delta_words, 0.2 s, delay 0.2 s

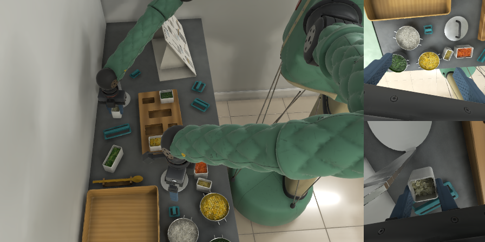R -305 1150 901, 0 100 0, 100 0 -4, 39. L -13 890 434, 0 100 0, 24 0 97, 110. Base. Camera 2017, 0 81 59, 100 1 0

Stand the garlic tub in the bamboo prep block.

R right 47 up 18 near 11 ccw 18 close 6 L right 0 B500500500
